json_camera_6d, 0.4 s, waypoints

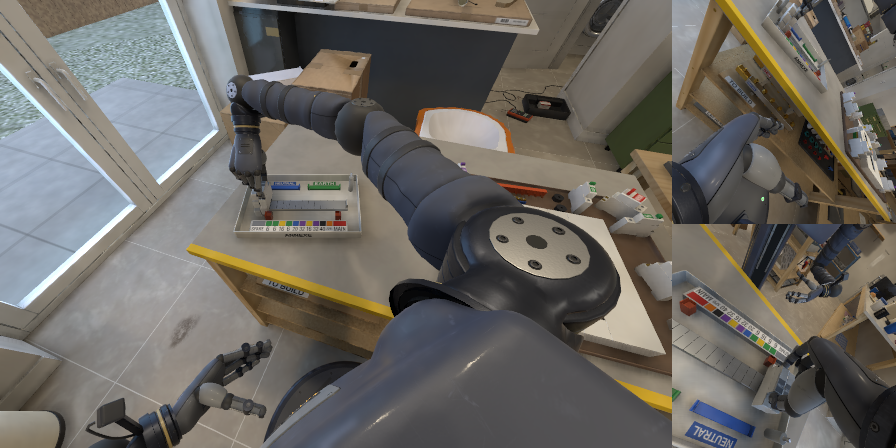R -196 -98 661, -1 59 81, 0 81 -59, 26, tips 15 18 124, 15 73 125, 6 45 63, -10 43 56, -22 42 51. L -133 272 448, 98 3 20, 16 46 -87, 96, tips 15 12 123, 21 -106 124, 4 -106 125, -13 -107 122, -28 -104 102. Base. Head -43 53. Camera 547, 0 -61 -80
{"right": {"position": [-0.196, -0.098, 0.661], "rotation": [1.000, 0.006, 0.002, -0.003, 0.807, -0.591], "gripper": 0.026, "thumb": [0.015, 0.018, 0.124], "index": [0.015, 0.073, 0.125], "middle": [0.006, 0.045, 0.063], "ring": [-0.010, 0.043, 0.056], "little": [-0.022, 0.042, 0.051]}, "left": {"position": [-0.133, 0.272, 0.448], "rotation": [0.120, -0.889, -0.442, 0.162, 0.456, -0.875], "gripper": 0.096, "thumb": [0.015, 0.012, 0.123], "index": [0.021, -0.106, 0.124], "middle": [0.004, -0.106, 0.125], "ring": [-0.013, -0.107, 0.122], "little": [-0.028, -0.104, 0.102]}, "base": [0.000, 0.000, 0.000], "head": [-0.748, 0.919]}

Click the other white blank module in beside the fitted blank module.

{"right": {"position": [-0.197, -0.086, 0.676], "rotation": [1.000, 0.005, 0.003, -0.003, 0.807, -0.591], "gripper": 0.010, "thumb": [0.016, 0.033, 0.122], "index": [0.017, 0.058, 0.122], "middle": [0.006, 0.045, 0.063], "ring": [-0.010, 0.044, 0.055], "little": [-0.022, 0.042, 0.051]}, "left": {"position": [-0.133, 0.272, 0.448], "rotation": [0.120, -0.889, -0.442, 0.162, 0.456, -0.875], "gripper": 0.096, "thumb": [0.015, 0.012, 0.123], "index": [0.021, -0.106, 0.124], "middle": [0.004, -0.106, 0.125], "ring": [-0.013, -0.107, 0.122], "little": [-0.028, -0.104, 0.102]}, "base": [0.000, 0.000, 0.000], "head": [-0.747, 0.919]}
